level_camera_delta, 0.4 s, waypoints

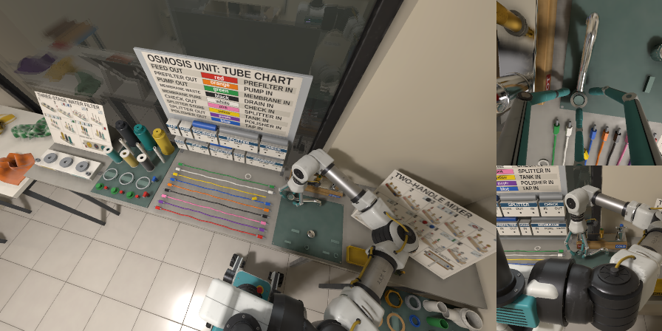R 211 946 373, 0 100 0, -59 0 -81, 45, tips 0 -29 199, 25 15 200, -25 14 200. Base. Camera 975, 0 86 51, 100 0 0

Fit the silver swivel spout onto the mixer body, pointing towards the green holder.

R500500500500500500485t500507500i492495500m508495500 B500500500
